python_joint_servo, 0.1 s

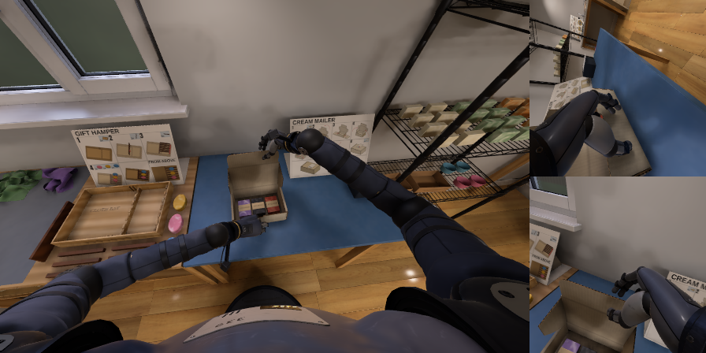R joints 45 32 -51 103 36 -56 58, 603 -44 288, 11 48 -87, 98 8 17, 29, tips 15 25 125, 24 68 125, 6 69 125, -10 40 66, -22 39 60. L joints 27 35 -76 103 17 -33 -22, 416 20 47, 53 0 -85, 0 100 0, 63, tips 15 -8 124, 24 -85 125, 6 -86 125, -10 -40 66, -21 -39 59. Torso joints 809. Base. Head -5 52. Camera 126 -5 754, 61 -5 -79, -9 -100 0
right.servo_j([0.789, 0.562, -0.886, 1.793, 0.633, -0.978, 1.012])
right.gripper.move(0.029)
right.move_thumb(0.015, 0.025, 0.125)
right.move_index(0.024, 0.068, 0.125)
right.move_middle(0.006, 0.069, 0.125)
right.move_ring(-0.010, 0.040, 0.066)
right.move_little(-0.022, 0.039, 0.060)
left.servo_j([0.472, 0.607, -1.334, 1.805, 0.290, -0.575, -0.379])
left.gripper.move(0.063)
left.move_thumb(0.015, -0.008, 0.124)
left.move_index(0.024, -0.085, 0.125)
left.move_middle(0.006, -0.086, 0.125)
left.move_ring(-0.010, -0.040, 0.066)
left.move_little(-0.021, -0.039, 0.059)
torso.move(0.809)
base.move(0.000, 0.000, 0.000)
head.move(-0.088, 0.909)

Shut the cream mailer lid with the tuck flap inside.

right.servo_j([0.769, 0.562, -0.889, 1.789, 0.615, -0.956, 1.011])
right.move_index(0.023, 0.069, 0.125)
right.move_middle(0.006, 0.069, 0.126)
right.move_little(-0.021, 0.039, 0.059)
left.servo_j([0.489, 0.603, -1.341, 1.777, 0.317, -0.554, -0.388])
left.move_little(-0.021, -0.039, 0.060)
